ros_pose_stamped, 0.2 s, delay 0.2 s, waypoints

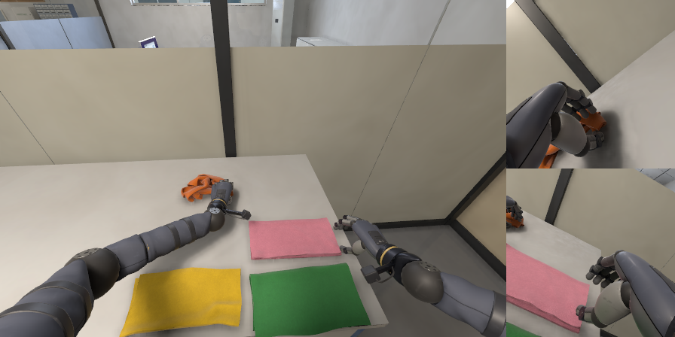R 493 -264 896, 44 28 -86, 88 6 47, 44, tips 15 17 125, 21 76 125, 4 76 126, -12 77 121, -27 79 109. L 743 99 828, 61 -3 -79, -79 4 -61, 32, tips 15 -24 124, 21 -71 126, 4 -71 125, -12 -72 122, -27 -74 110. Base. Head 0 38. Camera 136 0 1437, 79 0 -61, 0 -100 0
right_pose: {position: {x: 0.4927, y: -0.2636, z: 0.8959}, orientation: {x: 0.635, y: 0.725, z: 0.257, w: 0.075}}
right_gripper: {position: 0.0439}
right_thumb: {thumb_x: 0.0146, thumb_y: 0.0174, thumb_z: 0.1246}
right_index: {index_x: 0.0208, index_y: 0.0762, index_z: 0.1254}
right_middle: {middle_x: 0.0036, middle_y: 0.0762, middle_z: 0.1256}
right_ring: {ring_x: -0.0125, ring_y: 0.0765, ring_z: 0.1212}
right_little: {little_x: -0.0273, little_y: 0.0785, little_z: 0.1095}
left_pose: {position: {x: 0.7433, y: 0.0993, z: 0.8277}, orientation: {x: -0.651, y: 0.687, z: -0.235, w: 0.224}}
left_gripper: {position: 0.0323}
left_thumb: {thumb_x: 0.0154, thumb_y: -0.0241, thumb_z: 0.1242}
left_index: {index_x: 0.0211, index_y: -0.0713, index_z: 0.1257}
left_middle: {middle_x: 0.0041, middle_y: -0.0713, middle_z: 0.1251}
left_ring: {ring_x: -0.0124, ring_y: -0.0722, ring_z: 0.1217}
left_little: {little_x: -0.0272, little_y: -0.0744, little_z: 0.1095}
base: {forward: 0.0000, left: 0.0000, turn_left: 0.000}
head: {pan: 0.001, tilt: 0.662}

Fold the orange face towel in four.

right_pose: {position: {x: 0.4928, y: -0.2633, z: 0.8954}, orientation: {x: 0.635, y: 0.725, z: 0.257, w: 0.075}}
right_thumb: {thumb_x: 0.0147, thumb_y: 0.0179, thumb_z: 0.1246}
right_index: {index_x: 0.0208, index_y: 0.0763, index_z: 0.1254}
right_middle: {middle_x: 0.0037, middle_y: 0.0763, middle_z: 0.1255}
right_ring: {ring_x: -0.0125, ring_y: 0.0767, ring_z: 0.1213}
right_little: {little_x: -0.0272, little_y: 0.0787, little_z: 0.1094}
left_pose: {position: {x: 0.7533, y: 0.0985, z: 0.8266}, orientation: {x: -0.651, y: 0.686, z: -0.235, w: 0.224}}
left_gripper: {position: 0.0361}
left_thumb: {thumb_x: 0.0147, thumb_y: -0.0197, thumb_z: 0.1240}
left_index: {index_x: 0.0211, index_y: -0.0712, index_z: 0.1258}
left_middle: {middle_x: 0.0038, middle_y: -0.0720, middle_z: 0.1252}
left_ring: {ring_x: -0.0124, ring_y: -0.0723, ring_z: 0.1218}
base: {forward: 0.0004, left: 0.0000, turn_left: 0.000}
head: {pan: 0.001, tilt: 0.665}
